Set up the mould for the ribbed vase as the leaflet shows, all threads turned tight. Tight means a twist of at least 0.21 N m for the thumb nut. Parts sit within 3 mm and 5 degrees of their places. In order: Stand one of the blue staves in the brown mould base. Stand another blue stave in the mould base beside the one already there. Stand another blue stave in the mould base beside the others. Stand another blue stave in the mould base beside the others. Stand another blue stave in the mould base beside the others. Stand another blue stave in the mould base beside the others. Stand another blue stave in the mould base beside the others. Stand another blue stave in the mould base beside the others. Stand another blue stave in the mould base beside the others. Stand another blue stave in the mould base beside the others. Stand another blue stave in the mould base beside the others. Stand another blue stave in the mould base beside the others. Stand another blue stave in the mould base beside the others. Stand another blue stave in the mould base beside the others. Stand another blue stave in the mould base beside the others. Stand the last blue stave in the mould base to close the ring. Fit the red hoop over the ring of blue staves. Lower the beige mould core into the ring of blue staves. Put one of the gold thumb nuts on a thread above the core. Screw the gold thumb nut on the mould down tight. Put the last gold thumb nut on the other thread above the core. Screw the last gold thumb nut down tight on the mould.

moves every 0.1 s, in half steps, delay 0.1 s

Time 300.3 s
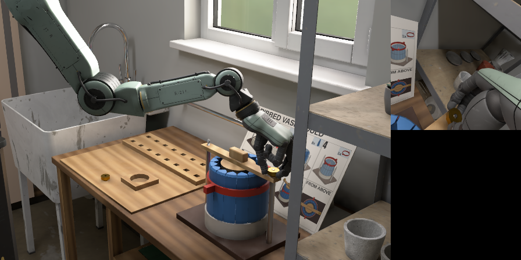C520 R557635558501600501589500454019t513537648i532574650m509576650r487551568e442588575

R496498498498566501500t515538484
R496498498499570503500
R497498499501570502500
R498498501501566502500t515539483i497479492
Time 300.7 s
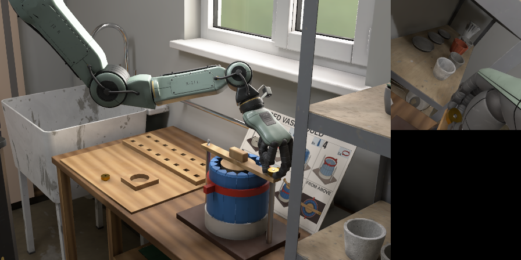C520 R557635558501600500556500417019t514536648i531575650m509575650r487551568e450583580

R500498500499564503500
R500498500498556501500
R500498500500534500500
Rt519539483m497480490
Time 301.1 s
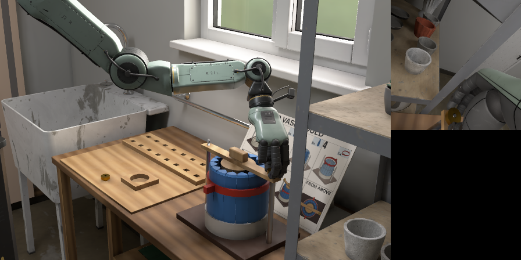C520 R557635558501600500513500401018t512537648i533573650m509576650r487551568e462572584

hold
hold
R502496499t514528490i496486495m500488495
Rt502508498i498494498m501500500
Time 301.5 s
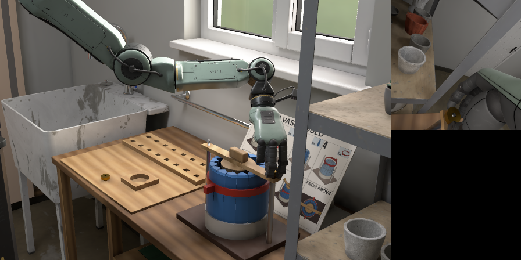C520 R556635558500600500508500400016t515537648i534575650m506571647r487551568e463571584

Rt498499500i499499500m501505502
R504496500t498499500
Rt499499500i499500500m501504501
R503494501i500500499m501502500
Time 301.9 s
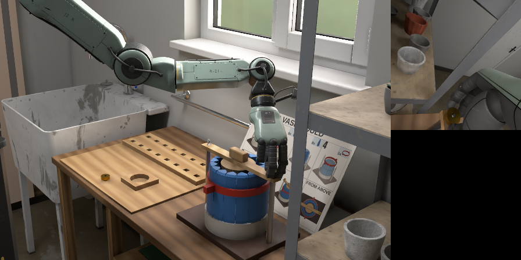C520 R556634558500600500507500400021t512535648i534576651m507575649r487551568e464570584

R500484500t501498500i500502499m501504500
R498472501t504494500i500508499m501508500r500499504
R497466502t506491500i498511500m501511500r500499506
R493464504t505491500i498511500m500510500r500499506
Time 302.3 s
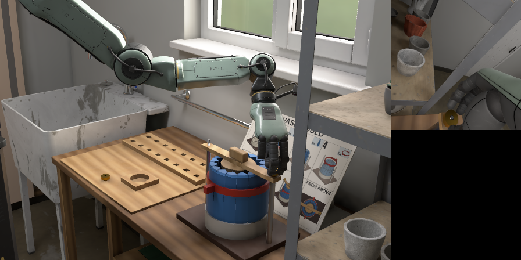C520 R556631558501600500507500400028t513532648i533578650m508580649r487551568e463571584

R482468513501496502500m500505500r500499506
R467476526501494502500t502498500i499502500m500501500r500499506
R447484540500492500500r500499505
R432492550500490500500
